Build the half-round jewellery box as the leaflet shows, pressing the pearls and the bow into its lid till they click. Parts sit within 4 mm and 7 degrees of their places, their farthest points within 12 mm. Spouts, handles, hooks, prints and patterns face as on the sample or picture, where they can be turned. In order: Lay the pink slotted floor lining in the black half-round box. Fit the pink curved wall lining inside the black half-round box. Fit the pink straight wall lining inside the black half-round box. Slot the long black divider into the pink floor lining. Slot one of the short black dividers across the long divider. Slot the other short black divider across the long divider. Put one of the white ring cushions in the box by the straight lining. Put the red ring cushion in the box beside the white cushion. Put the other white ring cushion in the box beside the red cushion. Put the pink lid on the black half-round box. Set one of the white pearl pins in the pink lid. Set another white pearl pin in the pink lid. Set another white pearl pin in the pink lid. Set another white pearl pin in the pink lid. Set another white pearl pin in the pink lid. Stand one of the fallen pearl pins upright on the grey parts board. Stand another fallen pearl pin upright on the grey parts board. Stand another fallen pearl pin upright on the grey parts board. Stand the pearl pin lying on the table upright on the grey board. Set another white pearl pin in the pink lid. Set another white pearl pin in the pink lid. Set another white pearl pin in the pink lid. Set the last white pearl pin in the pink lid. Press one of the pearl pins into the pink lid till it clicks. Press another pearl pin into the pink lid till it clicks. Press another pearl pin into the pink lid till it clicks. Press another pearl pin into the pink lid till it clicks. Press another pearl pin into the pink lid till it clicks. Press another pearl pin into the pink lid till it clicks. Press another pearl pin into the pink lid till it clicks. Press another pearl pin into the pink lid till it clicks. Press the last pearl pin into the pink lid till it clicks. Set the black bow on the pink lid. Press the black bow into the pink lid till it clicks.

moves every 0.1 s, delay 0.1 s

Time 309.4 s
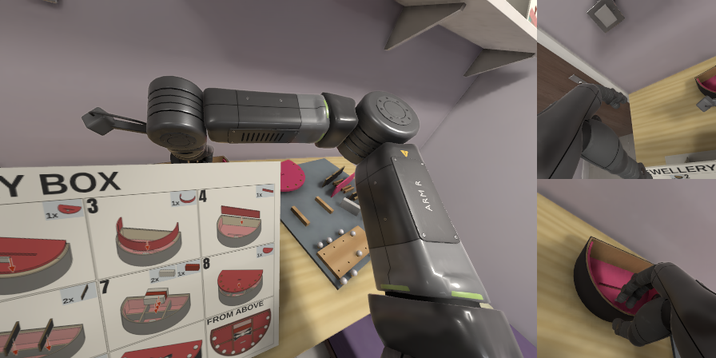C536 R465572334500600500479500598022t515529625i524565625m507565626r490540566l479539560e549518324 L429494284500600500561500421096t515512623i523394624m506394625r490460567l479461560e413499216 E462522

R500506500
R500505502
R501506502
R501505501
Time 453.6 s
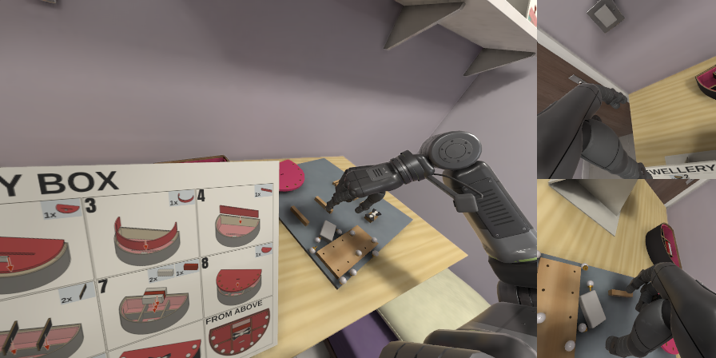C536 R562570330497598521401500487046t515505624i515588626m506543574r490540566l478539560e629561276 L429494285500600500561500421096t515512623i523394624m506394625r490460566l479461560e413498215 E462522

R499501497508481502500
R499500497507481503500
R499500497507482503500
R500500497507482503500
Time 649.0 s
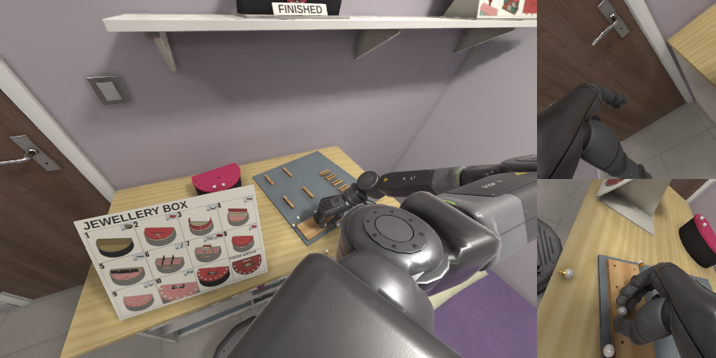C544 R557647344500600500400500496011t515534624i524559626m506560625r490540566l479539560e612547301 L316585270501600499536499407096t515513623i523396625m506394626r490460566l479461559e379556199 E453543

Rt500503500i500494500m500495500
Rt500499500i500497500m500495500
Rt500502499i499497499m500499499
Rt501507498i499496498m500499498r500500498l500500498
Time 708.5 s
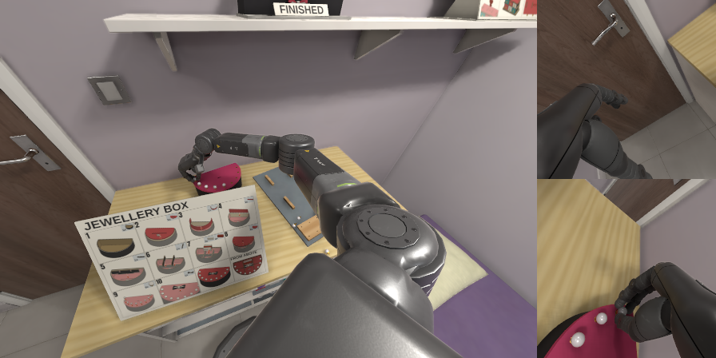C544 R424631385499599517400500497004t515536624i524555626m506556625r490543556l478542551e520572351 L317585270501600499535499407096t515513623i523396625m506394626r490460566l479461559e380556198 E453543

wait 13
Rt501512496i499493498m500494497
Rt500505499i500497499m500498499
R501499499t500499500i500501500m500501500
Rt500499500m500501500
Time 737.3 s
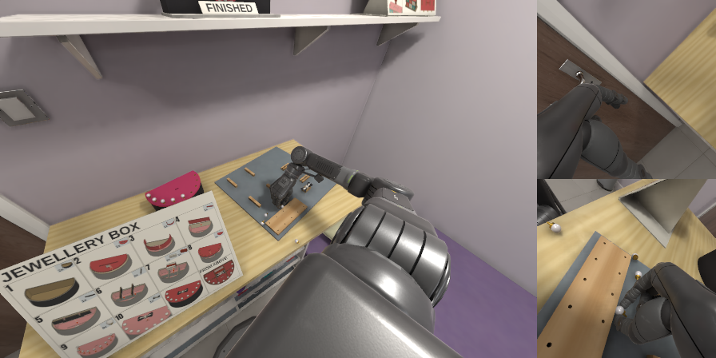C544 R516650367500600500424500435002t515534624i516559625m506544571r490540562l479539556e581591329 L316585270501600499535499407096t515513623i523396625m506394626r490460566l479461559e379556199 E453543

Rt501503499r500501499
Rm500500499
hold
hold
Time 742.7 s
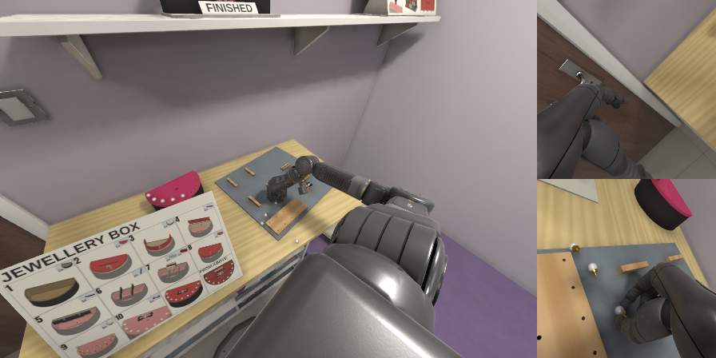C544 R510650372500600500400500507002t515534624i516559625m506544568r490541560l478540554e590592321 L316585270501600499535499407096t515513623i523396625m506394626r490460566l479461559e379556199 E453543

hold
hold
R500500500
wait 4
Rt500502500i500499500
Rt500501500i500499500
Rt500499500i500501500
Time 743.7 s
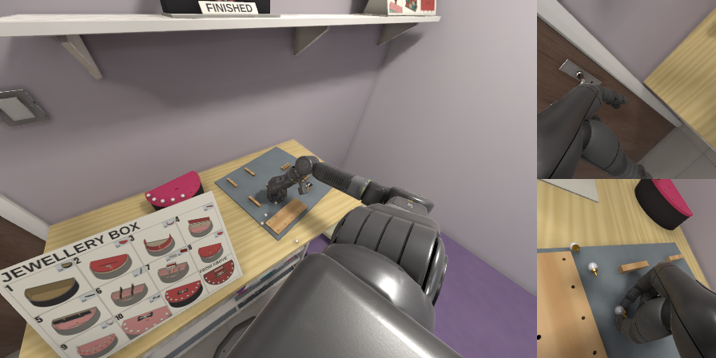C544 R510650372500600500400500507003t515534624i516559625m506544568r490541560l478540554e589592321 L316585270501600499535499407096t515513623i523396625m506394626r490460566l479461559e379556199 E453543

Rt500498500i500501500
Rt500498500i500502500
hold
Rt500499500i499502500m500500502r500500501l500500501
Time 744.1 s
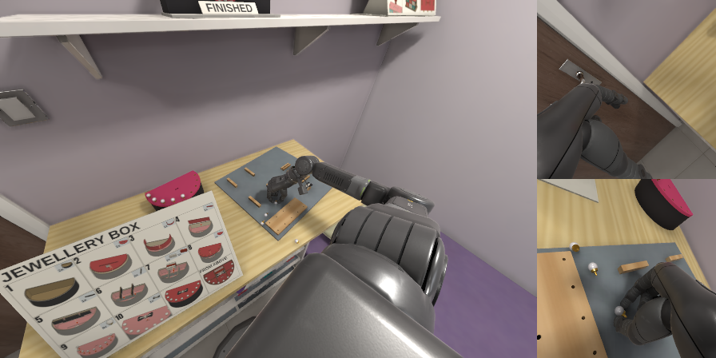C544 R510650372500600500400500507005t515532624i516560625m506544568r490541560l478540554e589592321 L316585270501600499535499407096t515513623i523396625m506394626r490460566l479461559e379556199 E453543

Rt500498500i499502500m500499503r500500502l500500502
Ri499502500m500499504r500500503l500500503
Ri500502500m500499503l500500502
Rm500500502r500500502l500500502
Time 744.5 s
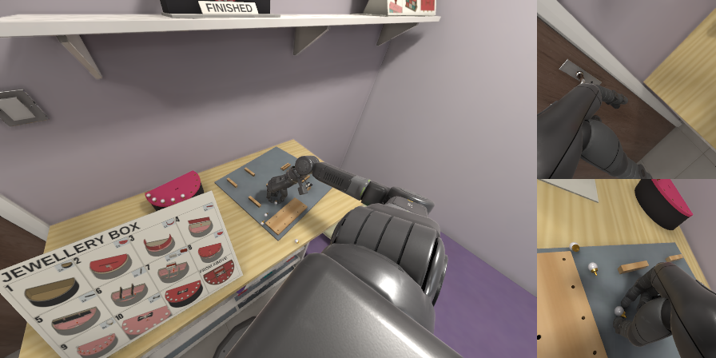C544 R510650372500600500400500507008t515530624i515563625m506543571r490541563l478540557e589592321 L316585270501600499535499407096t515513623i523396625m506394626r490460566l479461559e379556199 E453543

Rm500500502r500500502
Rm500501502
hold
Rr500499501l501499501
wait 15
R500498498505501500500
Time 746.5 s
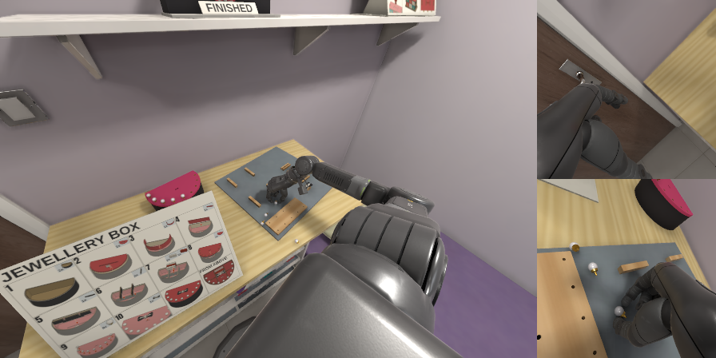C544 R510650372500600500400500507009t515530624i515564625m506544574r490540566l479539559e589592321 L316585270501600499535499407096t515513623i523396625m506394626r490460566l479461559e379556199 E453543

R500498497510502499500
R501499495515503498500
R500499495518503498500
R499500494519503498500
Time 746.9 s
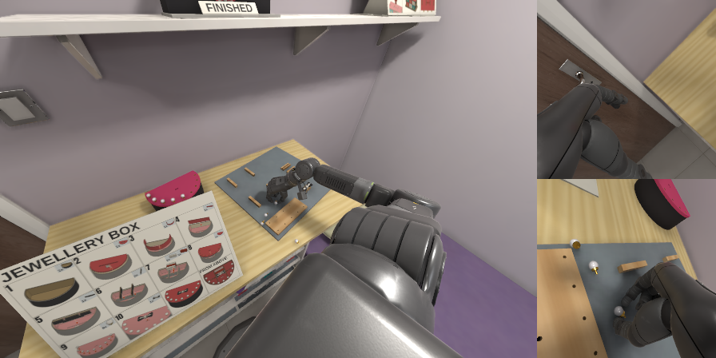C544 R510650372502599511400501509009t515530624i515564625m506544574r490540566l479539559e592592318 L316585270501600499535499407096t515513623i523396625m506394626r490460566l479461559e379556199 E453543

R499500495519503497500
R500500495520503497500
R500500496520503497500
R499501496520503497500
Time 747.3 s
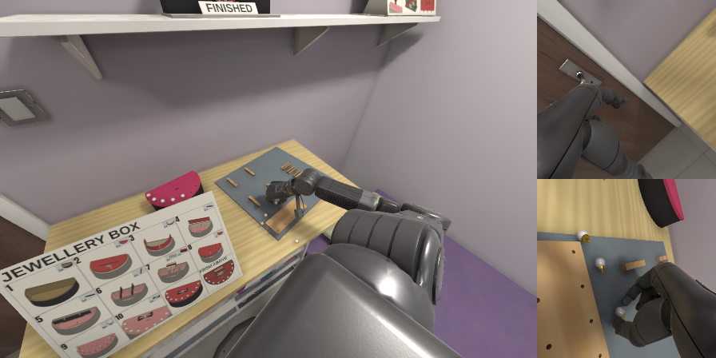C544 R510650371507591541401501514009t515530624i515564625m506544574r490540566l479539559e595599306 L316585270501600499535499407096t515513623i523396625m506394626r490460566l479461559e379556199 E453543

R499501496519503497500
R500501496517503498500
R500501497513502498500
hold
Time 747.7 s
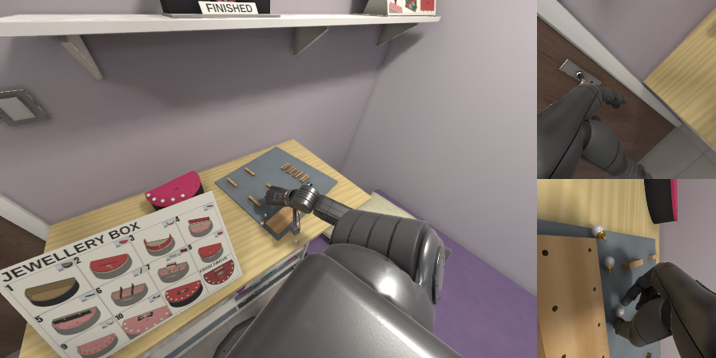C544 R510650371511580560402500518009t515530624i515564625m506544574r490540566l479539559e593607296 L316585270501600499535499407096t515513623i523396625m506394626r490460566l479461559e379556199 E453543

R500500500503500499500
hold
hold
hold
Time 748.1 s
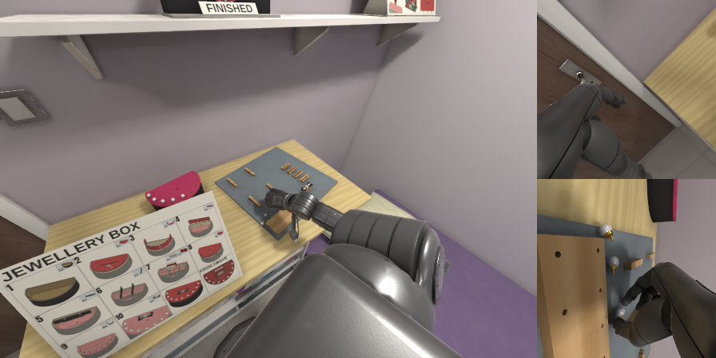C544 R510650370512575565402500519009t515530624i515564625m506544574r490540566l479539559e591610292 L316585270501600499535499407096t515513623i523396625m506394626r490460566l479461559e379556199 E453543

hold
hold
R500500500
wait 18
R500500500
hold
hold
hold
Rt500501500i500499500
Rt500504500i500496500
hold
Rt500499500i499500500
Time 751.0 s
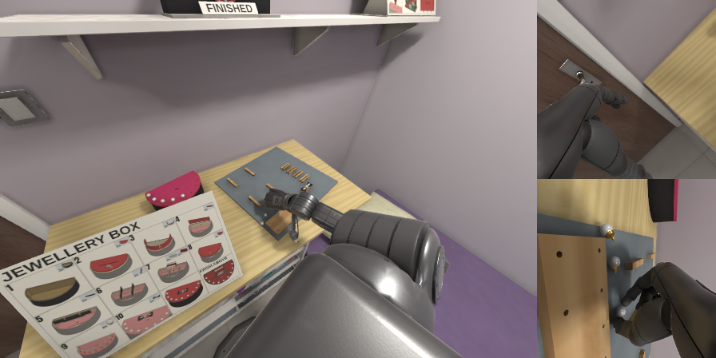C544 R510650371512575565402500519006t515532624i515562625m506544574r490540566l479539559e591610292 L316585270501600499535499407096t515513623i523396625m506394626r490460566l479461559e379556199 E453543

Rt500503499i500497499m500500498r500500499l500500499
Ri500497499m500500497r500500497l500500498
Rt500504499m500500497l500500497
Rm500500497r500500497
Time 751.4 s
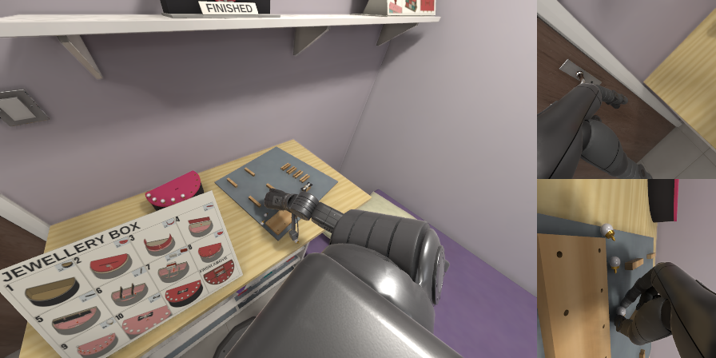C544 R510650371512575565402500519003t515534624i516560625m506544572r490540564l479539558e591610292 L316585270501600499535499407096t515513623i523396625m506394626r490460566l479461559e379556199 E453543

Rm500500497r500501498l500501498
hold
Rm500500498r500501499
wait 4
R501497500
R500494500t501502500
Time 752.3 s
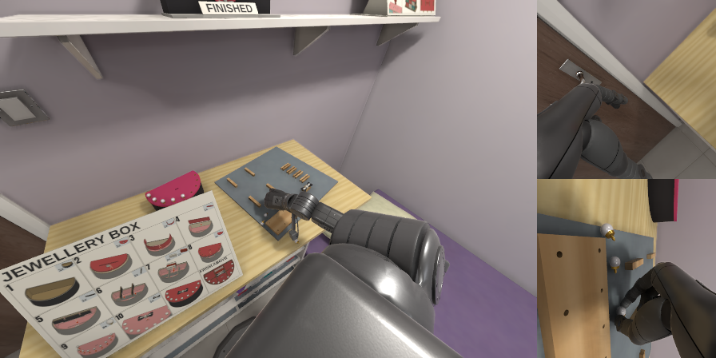C544 R510650371512575565402500519003t515534623i516560625m507544568r490541561l478540555e591610292 L316585270501600499535499407096t515513623i523396625m506394626r490460566l479461559e379556199 E453543

R500492500
R500492500
hold
Ri500498500
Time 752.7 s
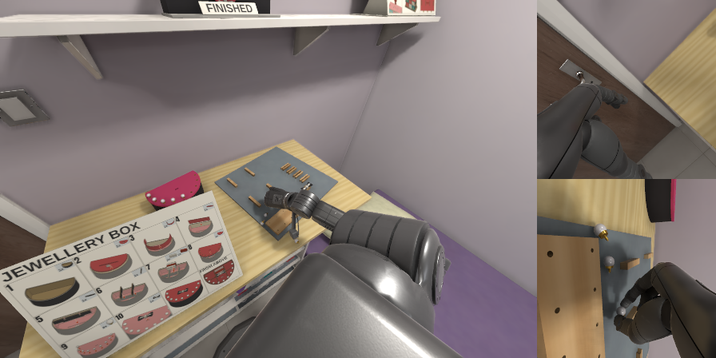C544 R510648371512575565402500519003t515534624i516560625m507544568r490541561l478540555e592609293 L316585270501600499535499407096t515513623i523396625m506394626r490460566l479461559e379556199 E453543

hold
hold
Rt500503499i501497499
hold
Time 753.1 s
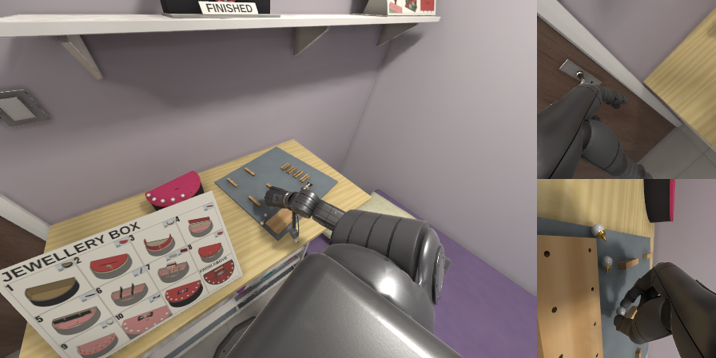C544 R510648371512575565402500519003t515534624i516560625m507544568r490541561l478540555e592609293 L316585270501600499535499407096t515513623i523396625m506394626r490460566l479461559e379556199 E453543

hold
hold
hold
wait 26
R500494499
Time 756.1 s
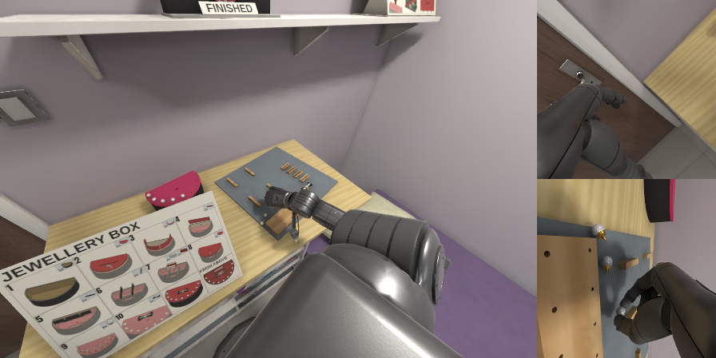C544 R510648371512575565402500519003t515534624i516559625m507544568r490541561l478540555e592609293 L316585270501600499535499407096t515513623i523396625m506394626r490460566l479461559e379556199 E453543

R500487499
R501477500
R500470500
R496463500498501501500e501493516
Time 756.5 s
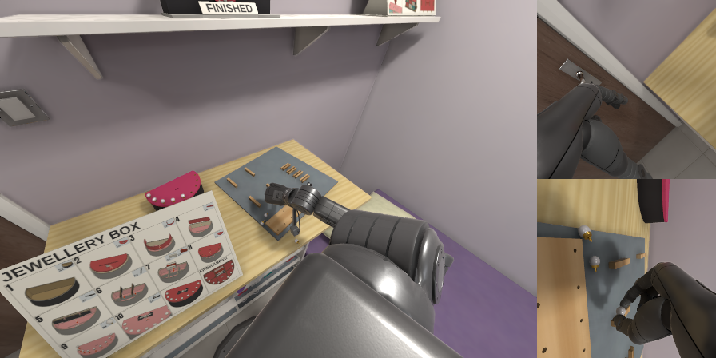C544 R510641370512575565402500519003t515534624i516559625m507544568r490541561l478540555e593607294 L316585270501600499535499407096t515513623i523396625m506394626r490460566l479461559e379556199 E453543

R490459501495502501500e495494525
R481466502490505503500e484498536
R472477503486507504500
R468489503483508505500
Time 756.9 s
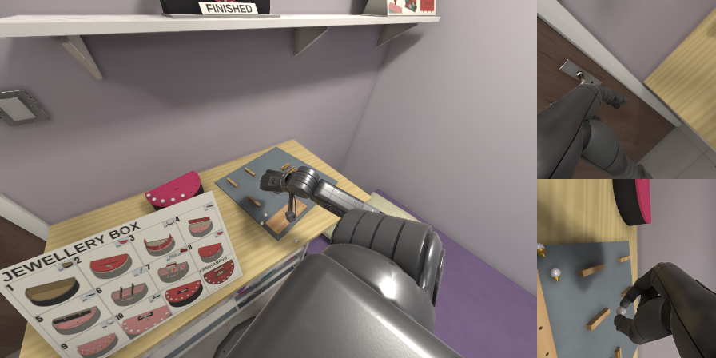C544 R503627371513583554403499525003t515534624i516559625m507544568r490541561l478540555e588605308 L316585270501600499536499407096t515513623i523396625m506394626r490460566l479461559e379556199 E453543

R467493503483508505500
R467496502483508506500
R468497502484508507500
R468498502484508508500
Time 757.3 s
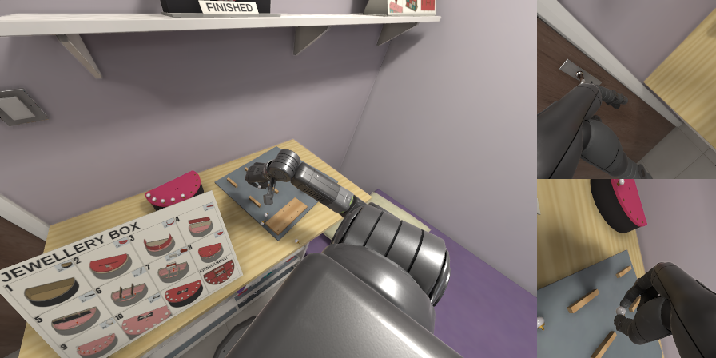C544 R491626371512593534406499534003t515534624i516559625m507544568r490541561l478540555e577607319 L316585270501600499536499407096t515513623i523396625m506394626r490460566l479461559e379556199 E453543

R468498502484508508500
R469498502485508508500
R469497502485508509500
R469497502485508509500
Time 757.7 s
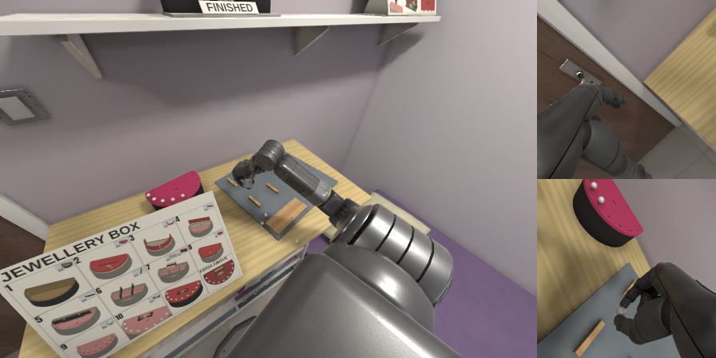C544 R478625371504599511411499546003t515534624i516559625m507544568r490541561l478540555e563611325 L316585270501600499536499407096t515513623i523396625m506394626r490460566l479461559e379556199 E453543

R469498502485508510500
R470498502486508510500
R470499502486508511500
R470499502487508511500e469508496
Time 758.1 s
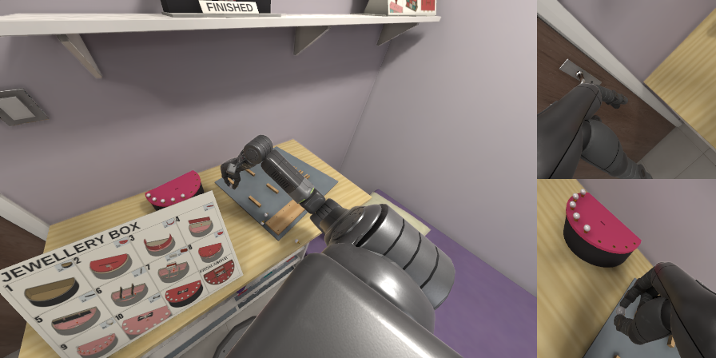C544 R464625371491599490417498556003t515534624i516559625m507544568r490541561l478540555e549613327 L316585270501600499535499407096t515513623i523396625m506394626r490460566l479461559e379556199 E453543

R469499501487508511500
R470499501487508511500
R470499501487509512500
R470499502488509513500
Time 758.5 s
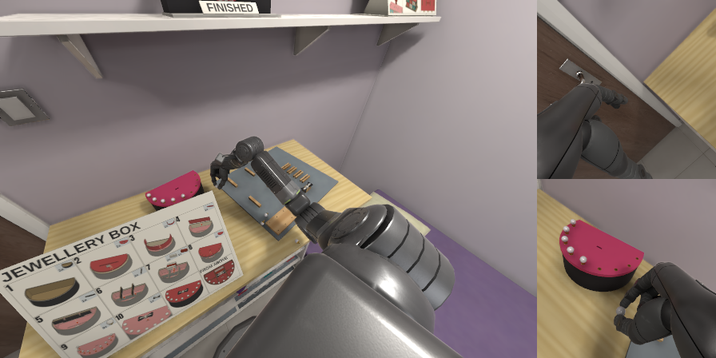C544 R451625371474593473424498565003t515534624i516559625m507544568r490541561l478540555e538616325 L316585270501600499536499407096t515513623i523396625m506394626r490460566l479461559e379556199 E453543

R470500501488508513500
R471499501489508513500
R471500501489508513500
R471500500489508514500
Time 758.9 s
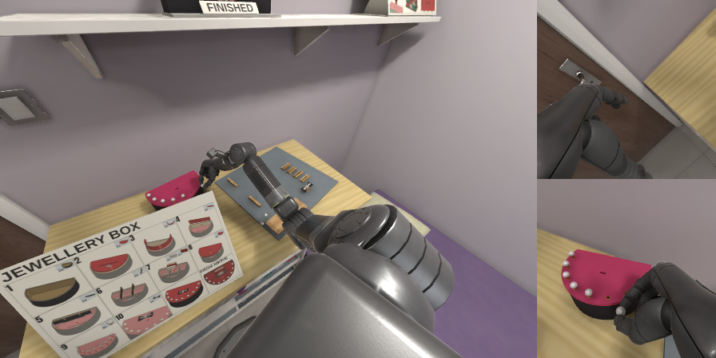C544 R438625371455581462433497574003t515534624i516559625m507544568r490541561l478540555e528619322 L316585270501600499536499407096t515513623i523396625m506394626r490460566l479461559e379556199 E453543

R472501500490508513500
R480508500493506510500
R488514500496504506500
R496515500498502503500
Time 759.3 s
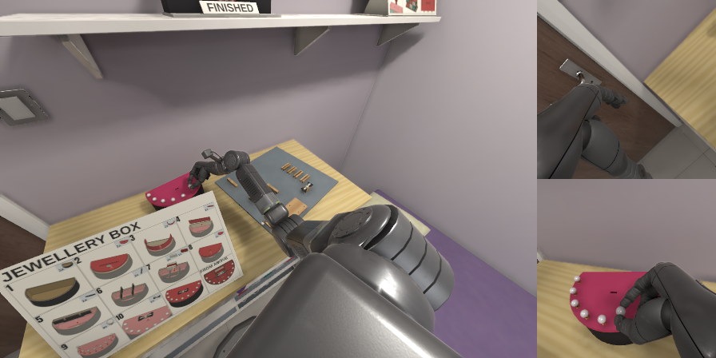C544 R427627371439567458440497580003t515534624i516559625m507544568r490541561l478540555e520620317 L317586270501600499536499407096t515513623i523396625m506394626r490460566l479461559e380556199 E453543

R499510500
R501505500
R501501500
R501500500
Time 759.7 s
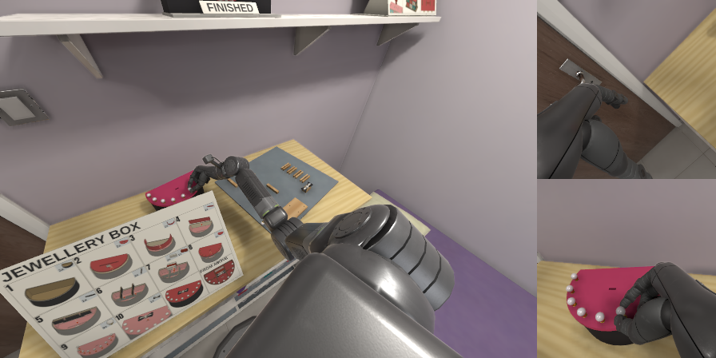C544 R426630371438566458441497581003t515534624i516559625m507544568r490541561l478540555e520622315 L316585270501600499535499407096t515513623i523396625m506394626r490460566l479461559e379556198 E453543

hold
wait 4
R502498500
hold
hold
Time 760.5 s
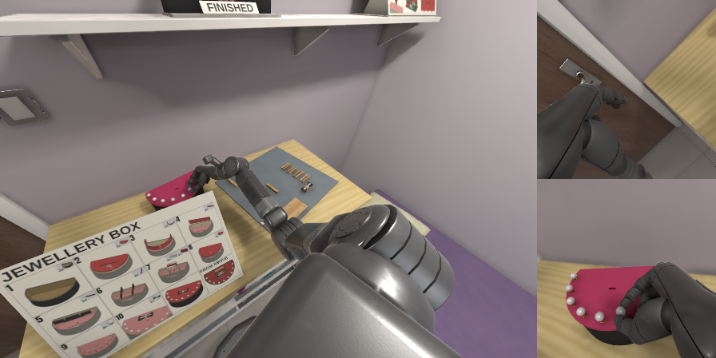C544 R426631371438566458441497581003t515534624i516559625m507544568r490541561l478540555e520622315 L316585270501600499535499407096t515513623i523396625m506394626r490460566l479461559e379556199 E453543

Rt501503500
hold
hold
hold
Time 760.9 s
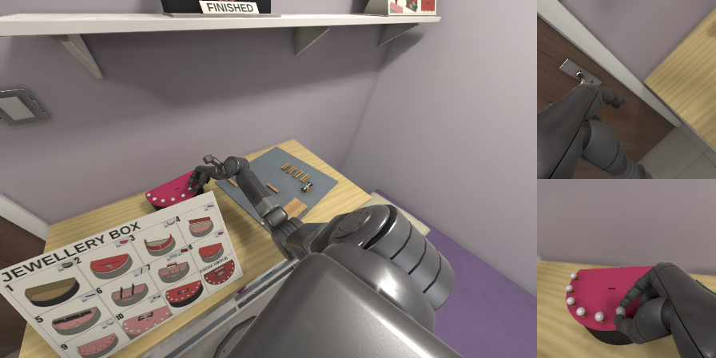C544 R426631371438566458441497581003t516534624i516559625m507544568r490541561l478540555e520622315 L316585270501600499535499407096t515513623i523396625m506394626r490460566l479461559e379556199 E453543

hold
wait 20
R501500500
R502501500
R502502500
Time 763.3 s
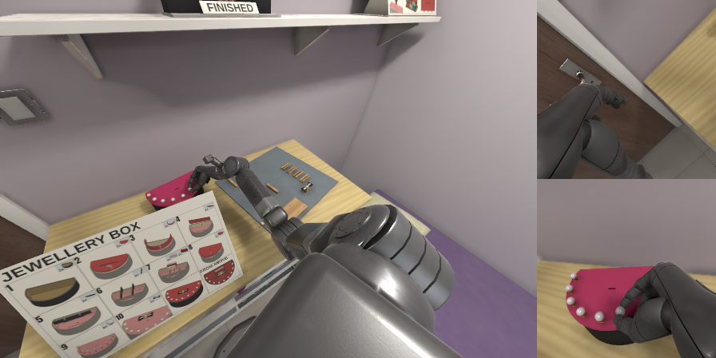C544 R426631371438566458441496581003t516534624i516559625m507544568r490541561l478540555e520622315 L316585270501600499535499407096t515513623i523396625m506394626r490460566l479461559e379556199 E453543

R501503500
R501503500
hold
R501502500t499504499
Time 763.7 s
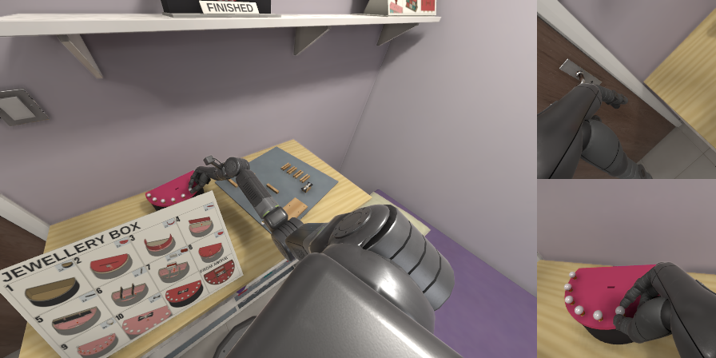C544 R426632371438566458441496581003t516534624i516559625m507544568r490541561l478540555e520622315 L316585270501600499535499407096t515513623i523396625m506394626r490460566l479461559e379556199 E453543

hold
hold
Rt499497501i499502501m500499506r500499505l501498503
Ri499502501
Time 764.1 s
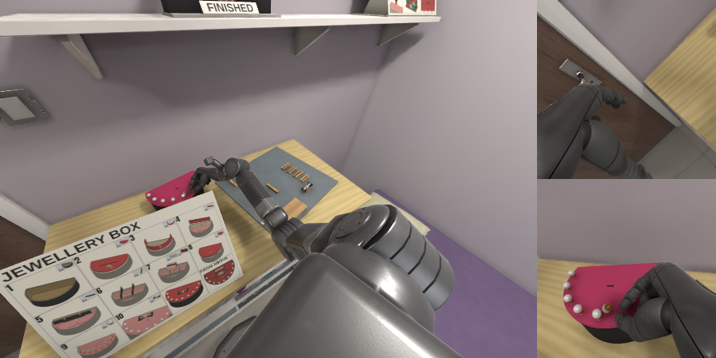C544 R426633371438566458441497581000t516538624i517557624m507544568r490541561l478540555e520622314 L316586270501600499535499407096t515513623i523396625m506394626r490460566l479461559e379556199 E453543

Rr500499503
Rt500499500r500500501l500500502
hold
hold
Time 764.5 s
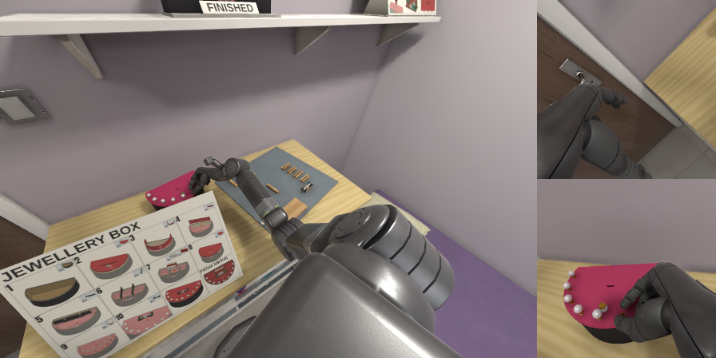C544 R426633371438566458441497581002t515534625i516559625m507543574r491540566l479538559e520622314 L316585270501600499535499407096t515513623i523396625m506394626r490460566l479461559e379556199 E453543

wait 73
R501494499t500496500i499504500
R501489499t500495500i499505500
R500483498502499498500
R498481496504496495500
